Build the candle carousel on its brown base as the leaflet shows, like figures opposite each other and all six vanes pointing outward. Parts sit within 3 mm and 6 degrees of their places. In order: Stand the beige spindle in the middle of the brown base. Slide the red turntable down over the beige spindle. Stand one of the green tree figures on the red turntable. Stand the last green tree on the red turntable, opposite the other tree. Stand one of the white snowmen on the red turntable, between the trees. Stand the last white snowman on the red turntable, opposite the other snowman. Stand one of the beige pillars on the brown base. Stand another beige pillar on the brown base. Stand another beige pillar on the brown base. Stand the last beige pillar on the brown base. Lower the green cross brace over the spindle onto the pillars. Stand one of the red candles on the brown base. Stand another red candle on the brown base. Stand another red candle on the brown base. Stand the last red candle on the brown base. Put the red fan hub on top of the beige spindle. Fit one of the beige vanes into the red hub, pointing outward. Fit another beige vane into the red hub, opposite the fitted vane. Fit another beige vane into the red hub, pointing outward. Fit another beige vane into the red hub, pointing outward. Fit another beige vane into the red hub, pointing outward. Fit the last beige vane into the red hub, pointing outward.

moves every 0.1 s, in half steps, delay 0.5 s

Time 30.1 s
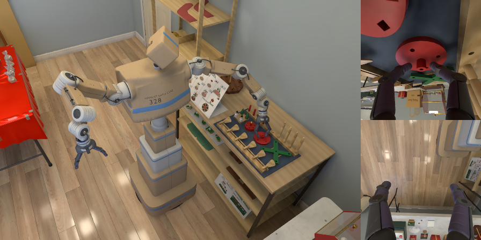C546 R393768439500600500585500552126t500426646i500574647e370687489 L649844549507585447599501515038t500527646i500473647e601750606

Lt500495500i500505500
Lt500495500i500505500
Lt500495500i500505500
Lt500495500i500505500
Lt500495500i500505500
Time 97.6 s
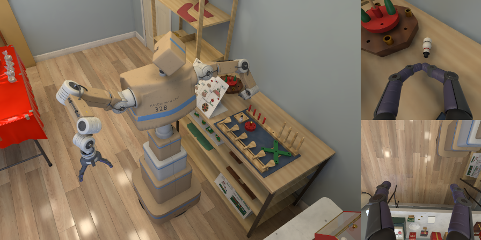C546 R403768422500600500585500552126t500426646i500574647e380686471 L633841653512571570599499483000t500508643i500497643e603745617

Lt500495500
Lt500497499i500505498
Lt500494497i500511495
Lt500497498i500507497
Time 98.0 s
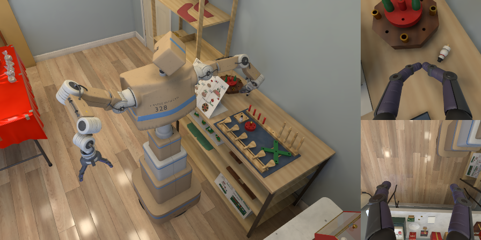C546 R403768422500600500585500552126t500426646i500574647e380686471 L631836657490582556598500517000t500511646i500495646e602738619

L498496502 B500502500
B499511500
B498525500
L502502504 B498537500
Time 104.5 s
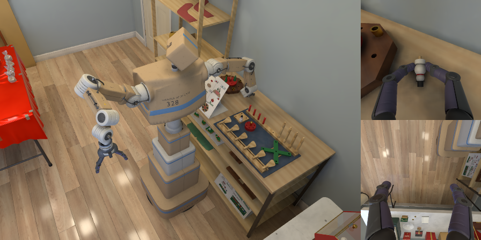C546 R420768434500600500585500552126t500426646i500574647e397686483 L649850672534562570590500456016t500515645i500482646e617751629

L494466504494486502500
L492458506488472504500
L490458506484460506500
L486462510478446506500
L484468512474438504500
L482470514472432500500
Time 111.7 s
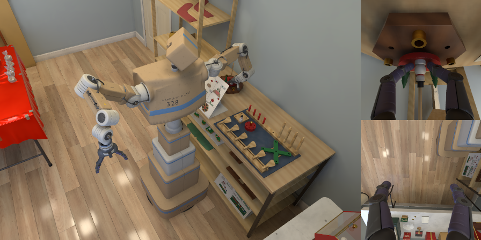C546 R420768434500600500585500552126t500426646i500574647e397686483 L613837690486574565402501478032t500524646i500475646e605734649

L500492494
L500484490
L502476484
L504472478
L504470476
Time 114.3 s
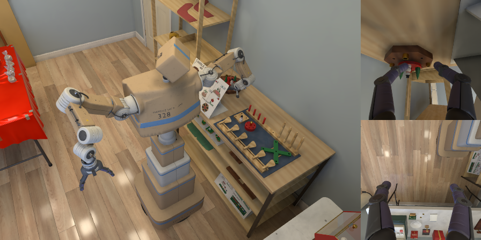C546 R407768411500600500586499551126t500426646i500574647e385686461 L606828657487574566402501479055t500536646i500465646e594730625

hold
hold
hold
L500492488496502500500e498488500
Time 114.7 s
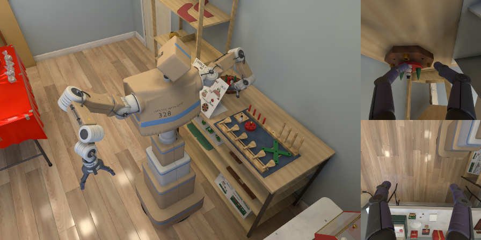C546 R408768411500600501586500551126t500426646i500574647e385686460 L607829657487574566402501479055t500536646i500465646e594731625

L502488474492506498500e498482500
L505482450486510498500e494472502
L509478426480514496500e490468504
L514478404474518496500e494464498
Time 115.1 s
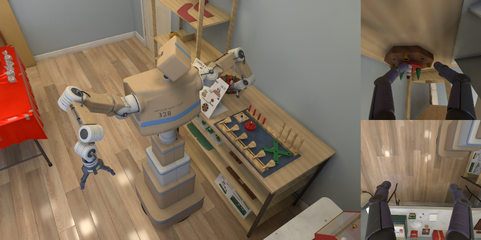C546 R408768411500600500586500551126t500426646i500574647e385686461 L607829658487574566402501479055t500536646i500465646e594731625

L516484390470522497500
L518492382468524501500
L518498380466524501500
L518506380466522503500
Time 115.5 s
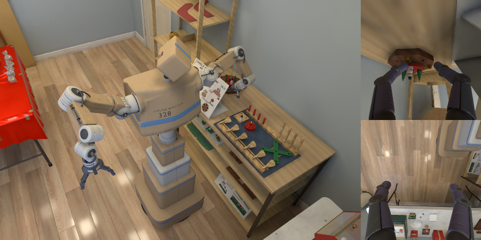C546 R408768411500600500586500551126t500426646i500574647e385686461 L607827652490578562401501483055t500536646i500465646e593727625

L518514382466522503500
L518522384466522505500
L516526396470520505500
L514526412474516504500
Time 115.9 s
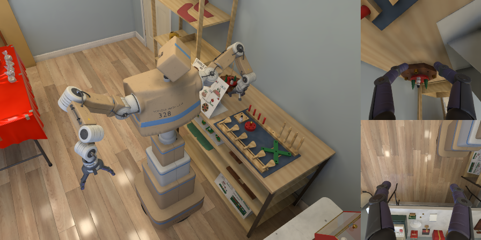C546 R407768411500600500586500551126t500426646i500574647e386687461 L611824630500589546400501498055t500536646i500465646e592722625

L511522432478514504500
L505516458486508502500
L502508480492504500500
L500502492
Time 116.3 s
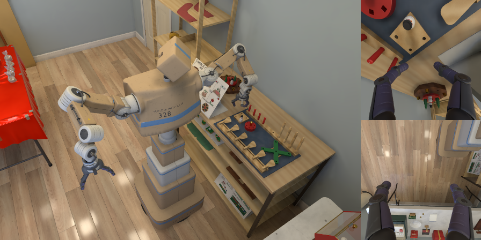C546 R408768411500600500586500551126t500426646i500574647e386687461 L615827605504597525401500514055t500536646i500465646e595725623

L500500498
hold
L498498500
hold
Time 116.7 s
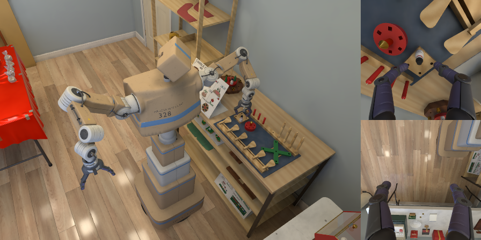C546 R408768411500600500586500551126t500426646i500574647e385687461 L618833589502599510403500523055t500536646i500465646e599728620

hold
hold
L500504502t500495500i500505500
L500512502
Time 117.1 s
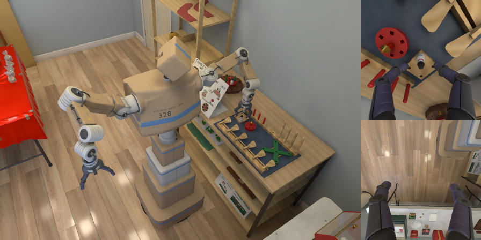C546 R408768411500600500586500551126t500426646i500574647e385687461 L618833588502600509403500524055t500536646i500465646e600728619

L498524504t500495500
L498530504t500495500i500505500
L500534504t500495500
L500532504t500495500i500504500
L498524504t500495500i500504500
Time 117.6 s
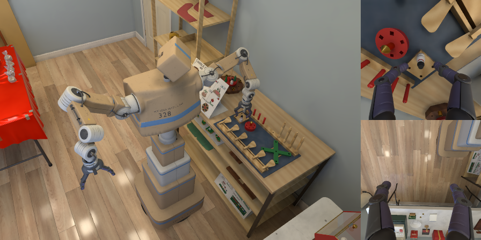C546 R407768411500600500586500551126t500426646i500574647e385687461 L618834588502600509403500524053t500535646i500466646e600728619

L498512502t500495500i500504500
L498504500t500495500i500504500
Lt500495500i500504500
Lt500495500i500504500
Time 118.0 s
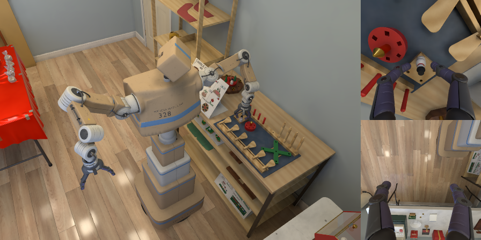C546 R408768411500600500586500551126t500426646i500574647e385687461 L618840588502600509403500524040t500528646i500471646e602730617

Lt500495500i500504500
Lt500495500i500504500
Lt500495500i500504500
Lt500498499i500504499
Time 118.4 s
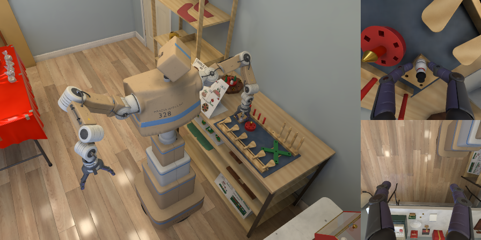C546 R408768411500600500586500551126t500426646i500574647e385687461 L618844589502600509403500524030t500522646i500476646e603732615

Lt500492496i500513495
Lt500486493i500521491
L498492502t500485493i500523490
L498486502t500485494
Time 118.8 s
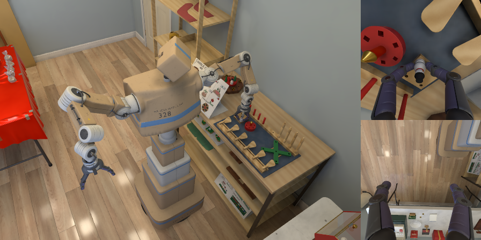C546 R408768411500600500586500551126t500426646i500574647e385687461 L618844589502600509403500524021t500517646i500480646e603732615

L498474502
L500462500e484496520
L498444500e478488524
L498428500e474484526
L498410504e472476524
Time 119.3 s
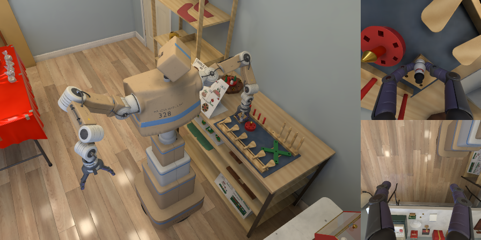C546 R408768411500600500586500551126t500426646i500574647e385687461 L618844589502600509403500524016t500515645i500481646e603732615

L500394502e470466525
L498380502500500502500e472444514
L498378502e474426504
L498386502e476420496
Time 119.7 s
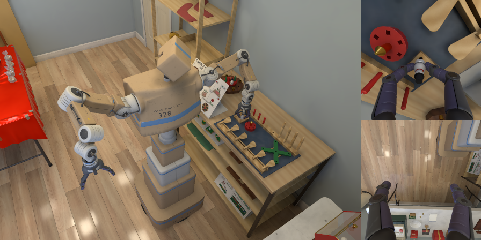C546 R408768411500600500586500551126t500426646i500574647e385686461 L618836588503600508403501524016t500514645i500482646e600730619

L498402500e476424490
L498428500e480438488
L498456500e486454486
L500476502
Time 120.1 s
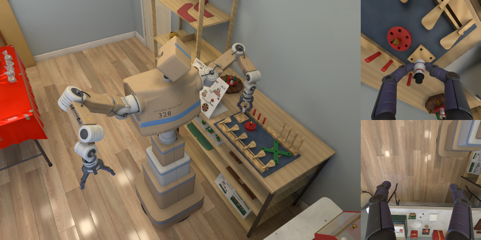C546 R408768411500600500586500551126t500426646i500574647e385687461 L618816589503600508403501524016t500514645i500482646e593722624

hold
hold
hold
hold
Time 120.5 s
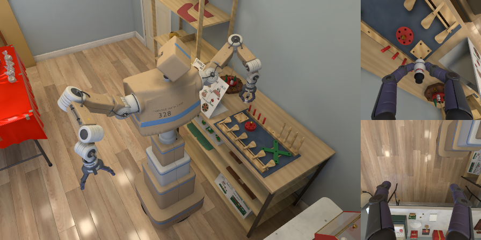C546 R407768411500600500586500551126t500426646i500574647e385687461 L618796589502600508403500524016t500514645i500482646e588707623

hold
B494501500
B484504500
B472508500
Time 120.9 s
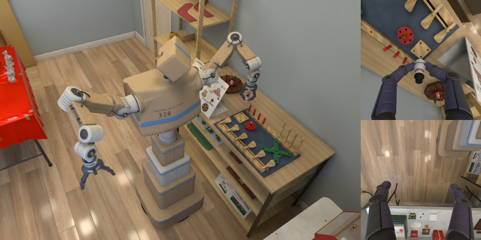C546 R408768411500600500586500551126t500426646i500574647e385687461 L618794589502600508403500524016t500514645i500482646e587704622

B462511500
B452513500
B445515501
B438517501
B433518500
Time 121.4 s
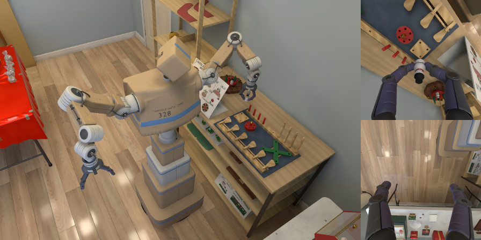C546 R407768413500600501586500551126t500426646i500574647e384687464 L617794591502600509403500524016t500514645i500482646e586704625

B433518500
B434518500
L500498496 B436518500
B442516500
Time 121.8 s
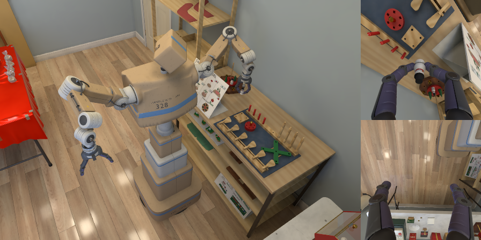C546 R402768433500600500586500551126t500426646i500574647e379687482 L612794610502600508403500524016t500514645i500482646e580704644

B449514501
B459511501
B469509500
B482505500
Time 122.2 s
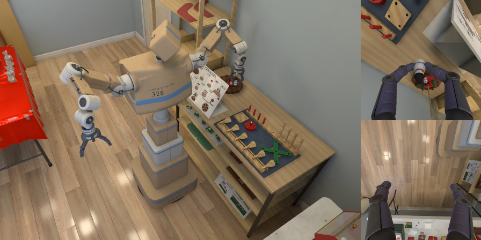C546 R394768460500600500586500551126t500426646i500574647e372687509 L604794637502600508403500524016t500514645i500482646e573704671

hold
hold
hold
hold
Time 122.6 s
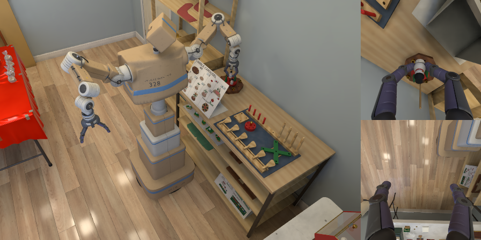C546 R388768481500600500586500551126t500426646i500574647e366687530 L598794659502600508403500524016t500514645i500482646e568704692

hold
L498498510500508500500
L498498514500518500500e488484500
L500500524500532500500e478474500
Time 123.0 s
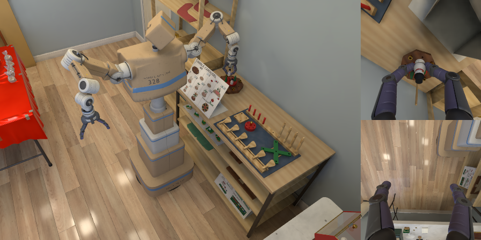C546 R387768485500600500586500551126t500426646i500574647e365687534 L597794663502600508403500524016t500514645i500482646e566704697

L500502534500546500500e472478506
L501508544498560500500e468494518
L501512550498568500500e466508528
L501518554498572500500
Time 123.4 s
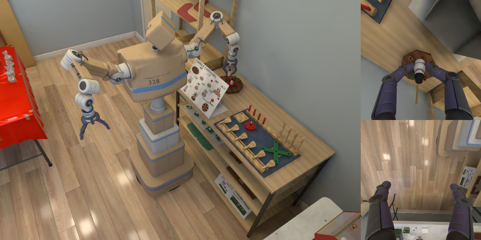C546 R387768485500600500586500552126t500426646i500574647e365687534 L597794663502600508403500525016t500514645i500482646e566704697

L501522554500574500500
L501524554500574500500
L499526552500574500500
L499530554500574500500
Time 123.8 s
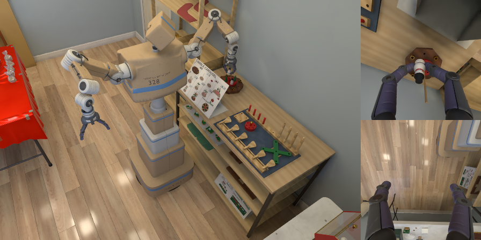C546 R387768485500600500586500552126t500426646i500574647e365687534 L598795669504600507416500554016t500514645i500482646e561700698

L499530554500572498500
L499532554498574498500
L499534554498574500500
L503534554500574500500
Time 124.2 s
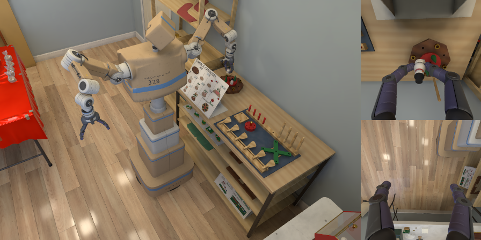C546 R387768485500600500586500551126t500426646i500574647e365687534 L598800680506600503452500588016t500514645i500482646e555702703

L507534552500574498500
L513538550500574498500
L521542548500574498500
L531548542500570500500
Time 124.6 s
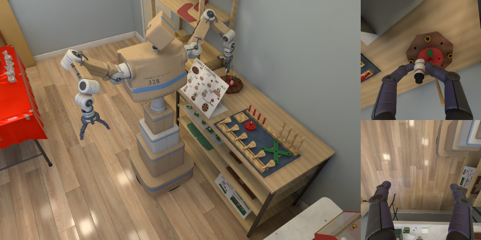C546 R387768485500600500586500551126t500426646i500574647e365687534 L598806691507600499502501600016t500514645i500482646e551704706

L537554537500568500500
L538556527500556498500
L536548519500544498500
L526532512500528498500
